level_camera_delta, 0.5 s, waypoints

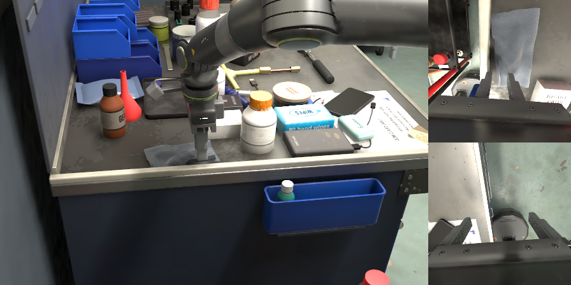R 548 504 1228, 0 100 0, 99 0 15, 110. L -13 561 829, 3 100 0, -15 0 99, 29. Camera 1496, 1 55 84, 100 -3 0

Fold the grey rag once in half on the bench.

R500500500500500500500 L456446525499507503547
